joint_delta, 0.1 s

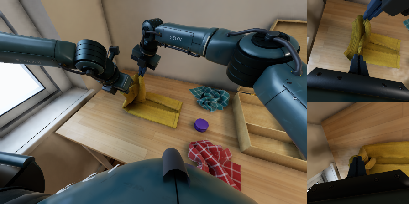R joints 100 -10 -101 45 -73 67 67, 581 135 873, 19 30 -93, -19 -92 -34, 2. L joints 120 52 -115 129 -106 67 66, 445 175 876, 50 -6 -87, -24 -97 -7, 4. Torso joints 245. Base. Head 8 46. Camera 109 11 1174, 69 10 -72, 14 -99 0

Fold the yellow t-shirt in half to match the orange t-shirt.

R501508499513498494505503 L500495501499501503503501 B500500500 E501500
